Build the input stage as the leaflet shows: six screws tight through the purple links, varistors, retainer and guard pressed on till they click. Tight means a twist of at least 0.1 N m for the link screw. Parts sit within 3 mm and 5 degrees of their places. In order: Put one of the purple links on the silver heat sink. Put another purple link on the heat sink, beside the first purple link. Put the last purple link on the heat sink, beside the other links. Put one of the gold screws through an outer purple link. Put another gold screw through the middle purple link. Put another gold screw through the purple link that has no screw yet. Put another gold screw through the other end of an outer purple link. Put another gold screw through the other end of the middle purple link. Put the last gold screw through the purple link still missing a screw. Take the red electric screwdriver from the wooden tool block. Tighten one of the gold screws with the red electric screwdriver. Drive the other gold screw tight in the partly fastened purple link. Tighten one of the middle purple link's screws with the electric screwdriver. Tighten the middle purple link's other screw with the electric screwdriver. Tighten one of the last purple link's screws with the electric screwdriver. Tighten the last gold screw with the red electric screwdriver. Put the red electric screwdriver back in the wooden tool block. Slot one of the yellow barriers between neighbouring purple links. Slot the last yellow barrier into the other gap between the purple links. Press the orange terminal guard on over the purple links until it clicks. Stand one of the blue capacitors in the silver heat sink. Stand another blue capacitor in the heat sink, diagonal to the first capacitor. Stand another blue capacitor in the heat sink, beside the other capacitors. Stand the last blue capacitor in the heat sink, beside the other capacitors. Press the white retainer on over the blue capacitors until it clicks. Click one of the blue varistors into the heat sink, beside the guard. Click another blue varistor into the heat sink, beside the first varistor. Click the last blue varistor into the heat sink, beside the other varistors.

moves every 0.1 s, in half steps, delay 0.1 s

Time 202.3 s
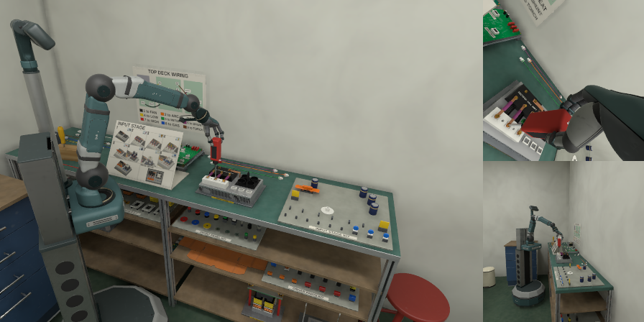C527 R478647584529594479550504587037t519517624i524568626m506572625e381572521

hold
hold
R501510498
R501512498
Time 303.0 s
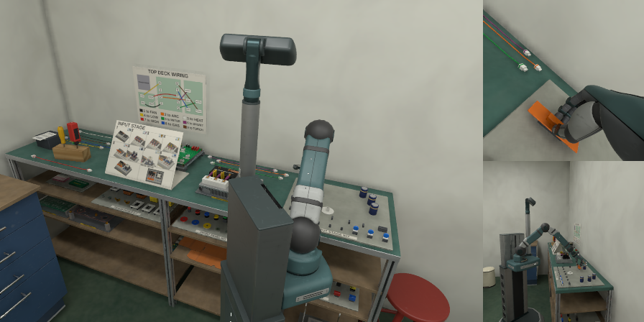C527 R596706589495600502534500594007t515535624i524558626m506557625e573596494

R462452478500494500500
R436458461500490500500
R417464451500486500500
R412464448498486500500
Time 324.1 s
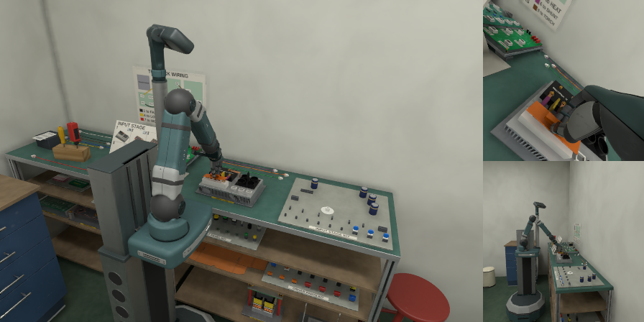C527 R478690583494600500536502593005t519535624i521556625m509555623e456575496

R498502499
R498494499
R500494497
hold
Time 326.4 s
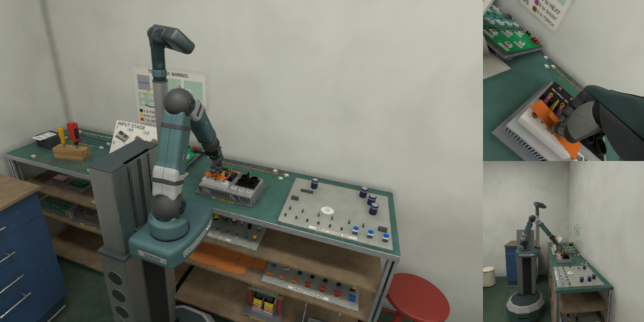C527 R477688583494600500536502593004t518535624i517556625m507554623e455575494

hold
hold
hold
Rt499532485i503485494m498488494
Rt498526489i504488495m499491495
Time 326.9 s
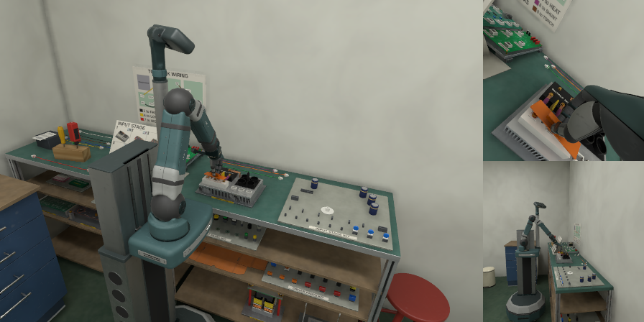C527 R477689583494600500536502593004t518535624i517556625m507554623e455575494

Rt497522492i504490496m499493497
Rt497519493i501491496m500494497
Rt497517494i500493497
Rt498516495i499494498m500493497
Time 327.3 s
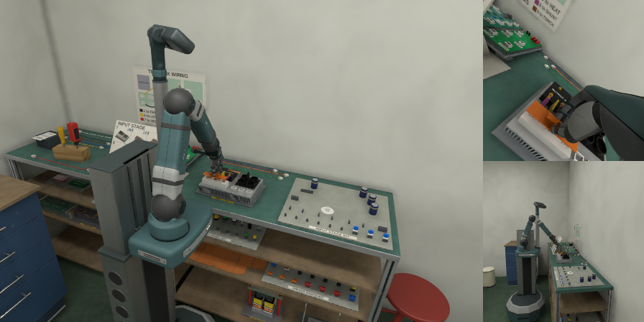C527 R477689583494600500536502593006t517535624i523556625m506556625e455575494

Rt499514495i499495498m500493497
Rt499514496m500494497
Rt500513496
hold
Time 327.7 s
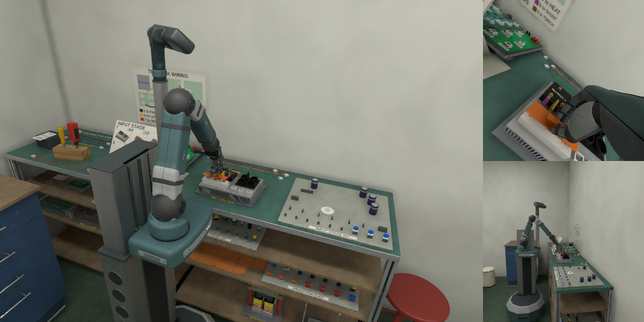C527 R477689583494600500536502593007t516534625i523556625m506556625e455575494

hold
Rt500512496
Rt501512496
hold
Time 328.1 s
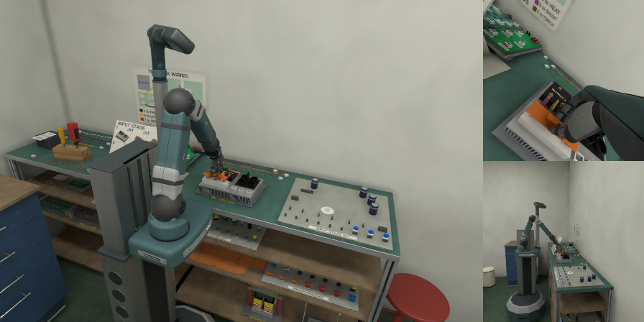C527 R477689583494600500536502593007t517534625i523556625m506556625e455575494

hold
R501502498m500495498
R503504500
R503506500
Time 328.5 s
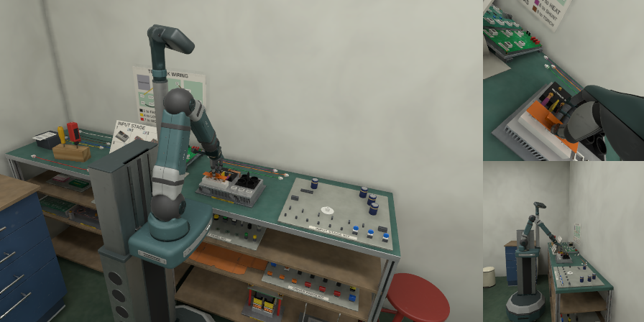C527 R478689583494600500536502593007t517534625i523556625m506556625e455575494

R500508500
R500510500
R500510500t502512497
hold
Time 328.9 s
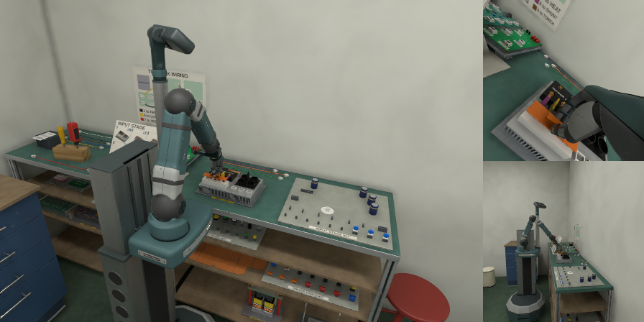C527 R478690583494600500536502593007t517534625i523556625m507556625e456575495

R498504499
hold
R498500499
hold
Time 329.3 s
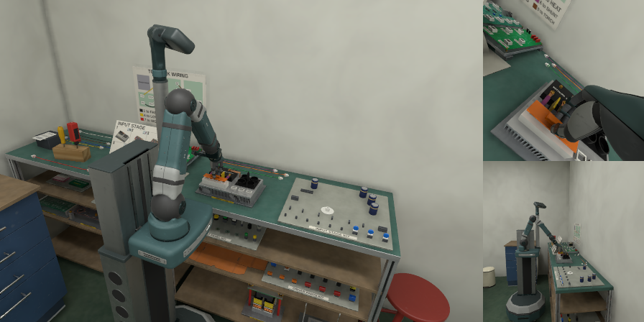C527 R478691583494600500536502593007t518534625i523557625m507556625e456576496

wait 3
R498504499t503512496
R498508499
R498512499
R498514499
R498518499
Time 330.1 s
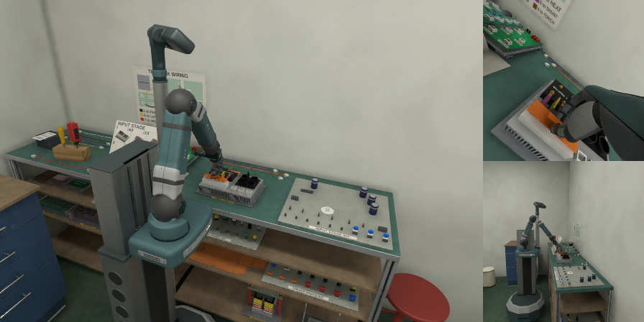C527 R478691583494600500536502593007t518534625i523557625m507556624e456576496

R498522499
R498524499t498512496i499496499m499496499
R498526499
hold
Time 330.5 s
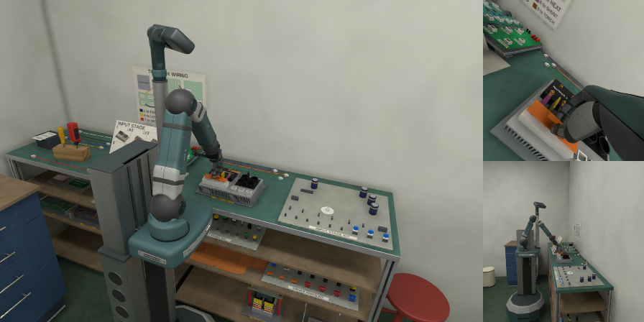C527 R478692583494600500536502593007t517534624i523556625m506556624e456576497

hold
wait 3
R500522497
R500516497
R500510497
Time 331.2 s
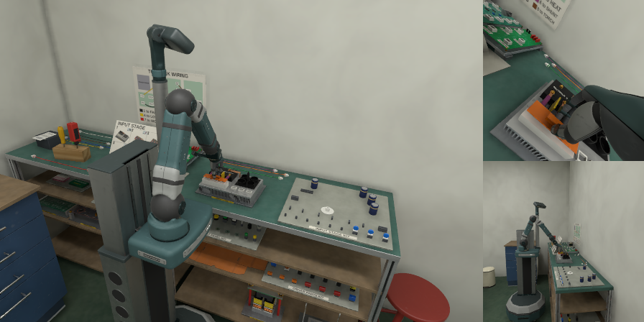C527 R478692583494600500536502593007t517534624i523556625m506556624e456576496

R500504497
R500498497
R498492499
R498492499
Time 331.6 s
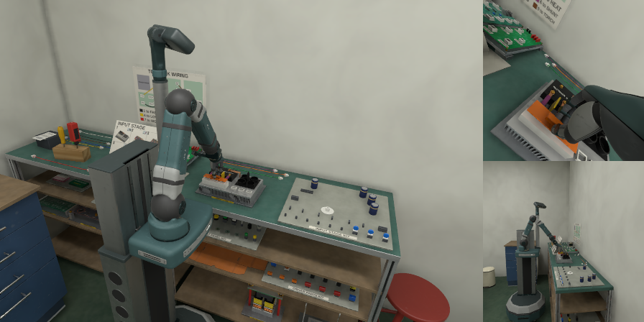C527 R478691583494600500536502593007t517534624i523557625m506557625e456576496

hold
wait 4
Rt500506499i500497499m500497499
Rt501500500i499500500m500499500
Rt500498500i500502500m500502500
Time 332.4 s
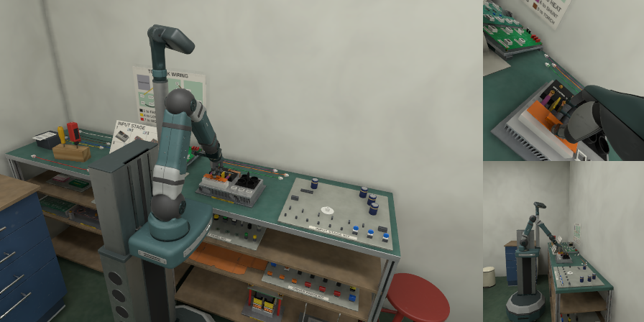C527 R478691583494600500536502593009t516534625i523558626m506557626e456575496

Rt500496500i500504500m500504500
Rt499495499i500506499m500507499
Rt499497500i501505500
hold
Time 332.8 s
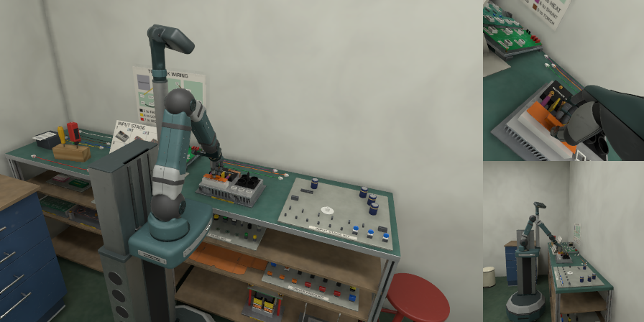C527 R478690583494600500536502593019t516529624i523563625m506563625e456575495

hold
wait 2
R501480498
R508462499500502500500
R536454499502512501500
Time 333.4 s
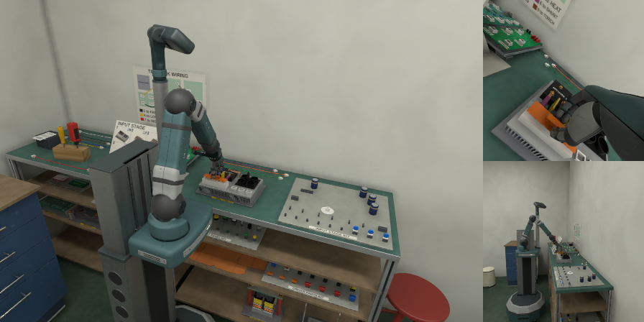C527 R478688583494600500536502593020t516529625i524564625m506565625e455574493

R562466496502520504500
R571490497502522504500
R562512496502518501500
R540516496502510501500
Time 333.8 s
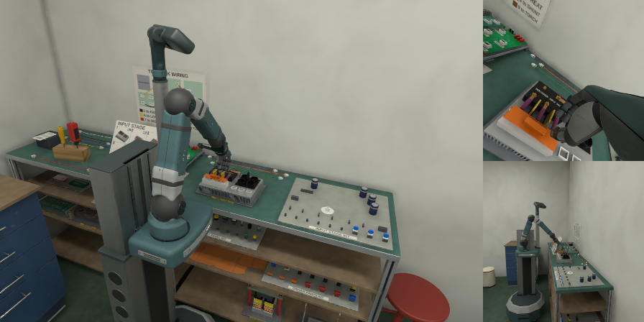C527 R489683583492600502548502588020t516529625i524564625m506565625e458575492

hold
hold
hold
hold
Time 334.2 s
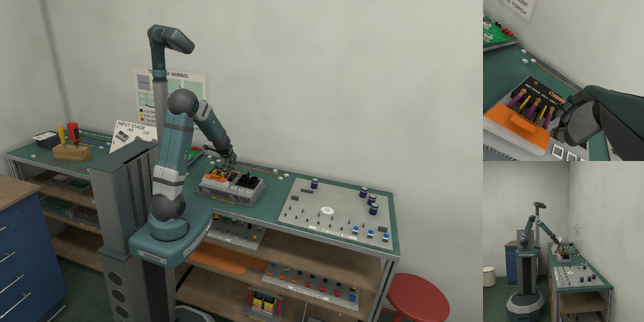C527 R492685582492600503550502586020t516529625i524564625m506565625e458575493

hold
B504500500
B516500500
R501500498500500500500 B532500500
B546500500
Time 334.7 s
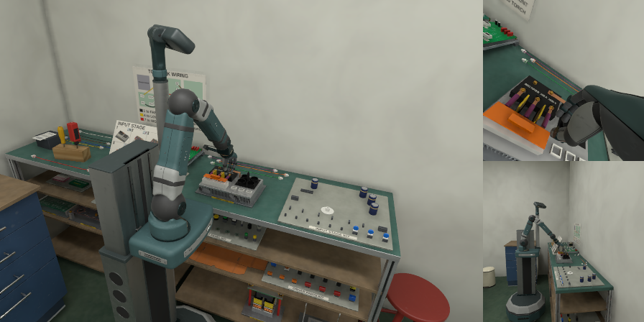C527 R495685581492600503550502586020t516529625i524564625m506565625e464575491

R504500498 B555500500
B556500500
B551500501
B540500501
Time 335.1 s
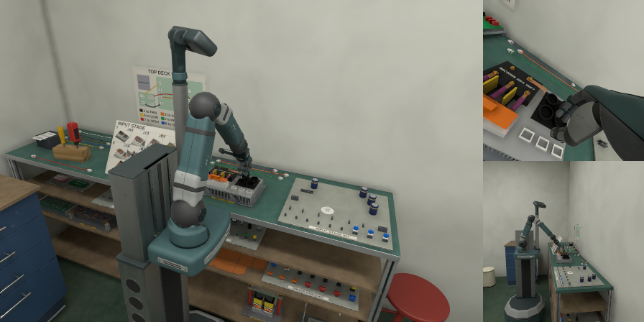C527 R516685573492600503550502586020t516529625i524564625m506565625e484575483

B525500500
hold
hold
hold
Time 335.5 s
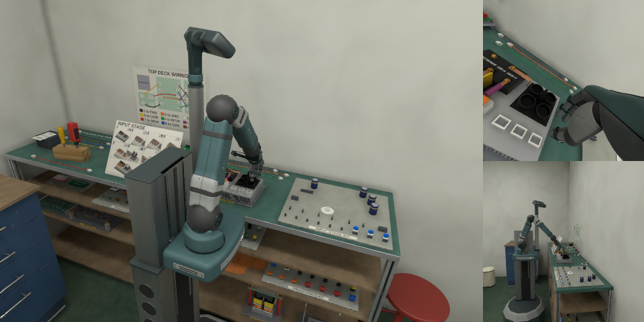C527 R524685570492600503550502586020t516529625i524564625m506565625e490575480

hold
hold
hold
hold
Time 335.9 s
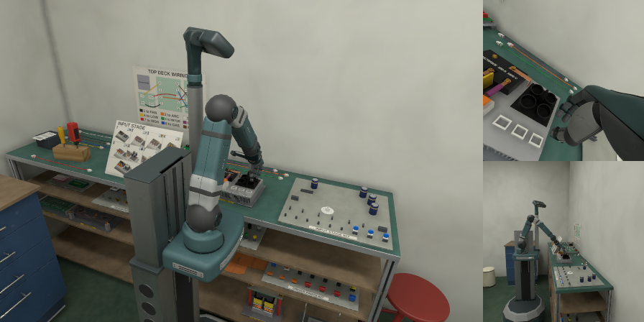C527 R524685570492600503550502586020t516529625i524564625m506565625e490575480

hold
hold
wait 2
R537500514502508501500
R573500528502516501500
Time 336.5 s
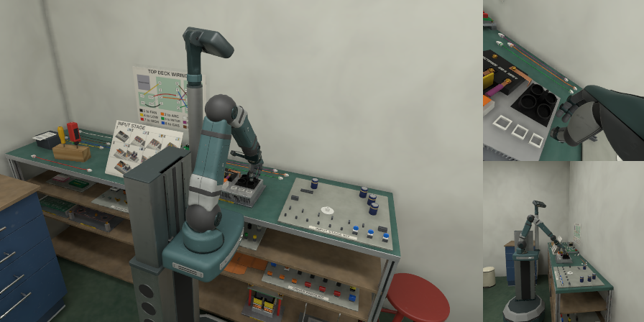C527 R526685571492600503552501585020t516529625i524564625m506565625e491575481

R601500538502520501500
R608500541502520501500
R612500539503520502500
R615500536504520501500
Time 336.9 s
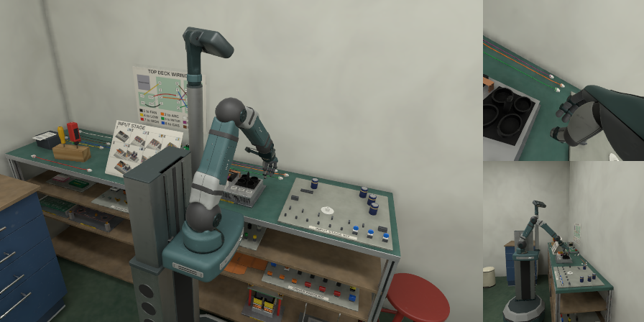C527 R547685579490599505563502577020t516529625i524564625m506565625e500581490

R619500534504520501500
R618498531504518501500
R617500533504518501500
R616504534504516501500
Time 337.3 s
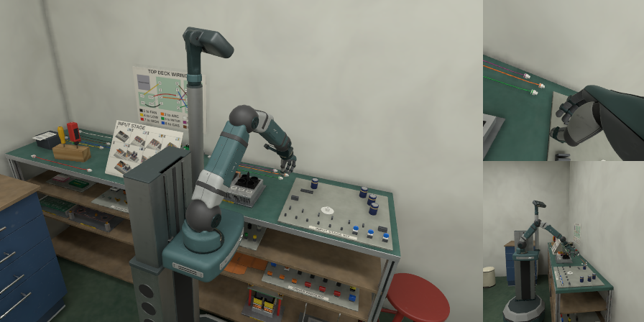C527 R570685587490599509573502568020t516529625i524564625m506565625e511590498

R615514536504516501500
R613524535504514501500
R610536535504514501500
R604542533506512499500
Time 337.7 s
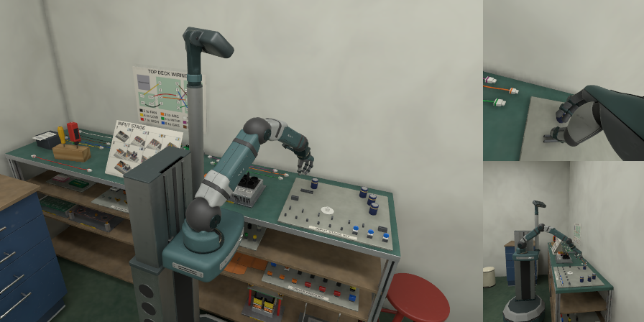C527 R592689594489599511580502561020t516529625i524564625m506565625e523605506

R593540528504510498500
R576534521503508500500
R547520509503506500500
hold
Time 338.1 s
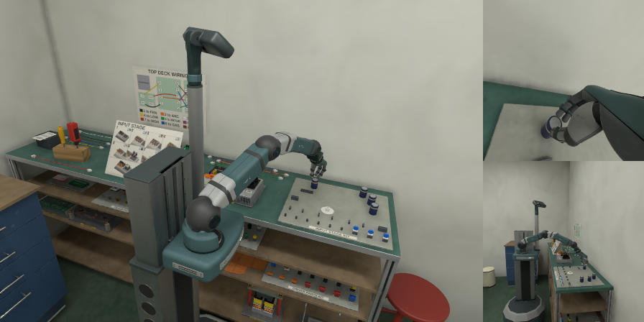C527 R607697599489599513583501556020t516529625i524564625m506565625e532622511

R503498500
R500498500
hold
hold
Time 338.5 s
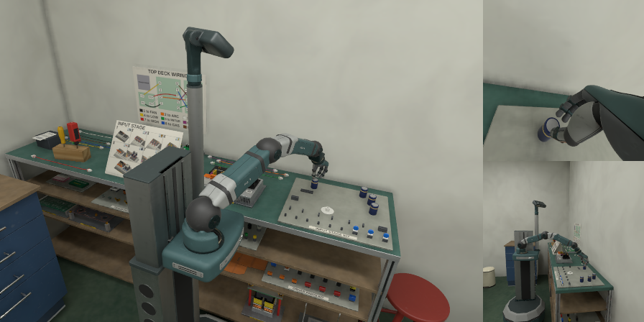C527 R608696599490599514583500555020t516529625i524564625m506565625e532622511

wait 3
R498512503t499489500i500512500m500511500
R496526505t499486500i500514500m500514500
R495534506
R496528505
